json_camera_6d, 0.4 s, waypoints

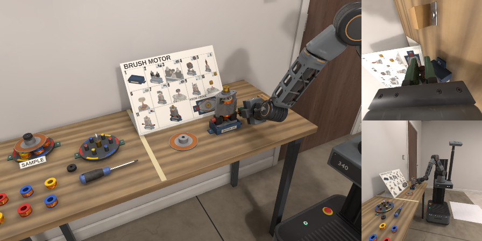R 261 -39 1068, -31 -4 95, 25 96 12, 15. Base. Camera 634, -6 -83 -56
{"arm": {"position": [0.261, -0.039, 1.068], "rotation": [0.918, -0.270, 0.292, 0.246, 0.962, 0.117], "gripper": 0.015}, "base": [0.000, 0.000, 0.000]}

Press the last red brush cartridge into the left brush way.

{"arm": {"position": [0.247, -0.036, 1.063], "rotation": [0.917, -0.271, 0.292, 0.245, 0.962, 0.125], "gripper": 0.000}, "base": [0.000, 0.000, -0.001]}
